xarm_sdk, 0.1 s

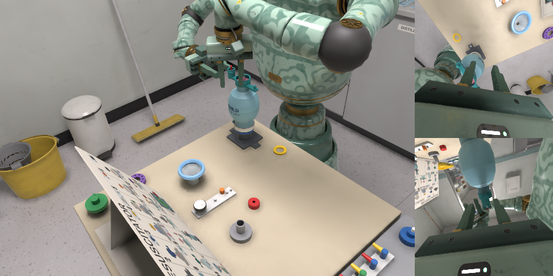R 334 -48 209, 0 100 -2, -100 0 1, 42. L 397 81 251, 0 -1 -100, 77 -64 0, 36. Base. Camera 881 707 712, -41 -66 -63, -80 59 -10
right.set_servo_cartesian([333.9, -48.0, 209.2, 160.8, 88.7, -109.3])
right.set_gripper_position(323)
left.set_servo_cartesian([397.5, 80.8, 251.4, 179.8, 0.5, 50.4])
left.set_gripper_position(279)
base.move(0.0, 0.0, 0.0)

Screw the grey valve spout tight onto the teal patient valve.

right.set_servo_cartesian([333.9, -48.1, 209.1, 162.1, 88.6, -108.0])
left.set_servo_cartesian([430.2, 121.6, 220.4, 179.7, 0.2, 50.6])
base.move(0.0, 0.1, 0.0)
